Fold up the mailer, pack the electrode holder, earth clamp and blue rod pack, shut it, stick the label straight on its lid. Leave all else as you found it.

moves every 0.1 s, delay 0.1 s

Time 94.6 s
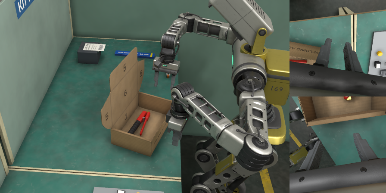C537 R532725571496599488405499530062e558680642 L538720477500600500462500408027e586676424

R526499560503496498500
R517501563504496498500
R506503565504496499500
R499504566503496499500
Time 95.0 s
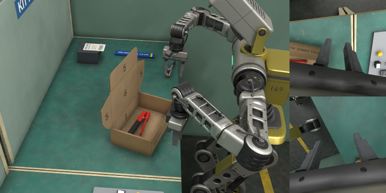C537 R542725597498600492403500524062e574680662 L538720477500600500462500408027e586676424

R496504566503496499500
R495504566504496499500
R495504565504496499500
R495504564503496500500
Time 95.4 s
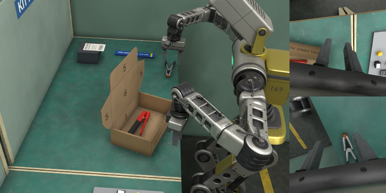C537 R542726626499600496402500518062e594681674 L538720477500600500462500408027e586676424

R496504558503496500500
R496503548503497500500
R497502528502498500500
R499501509
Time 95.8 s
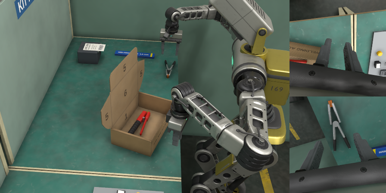C537 R541728649500600500401500513062e606681678 L538720477500600500462500408027e586676424

hold
R500500499
hold
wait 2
R500499499
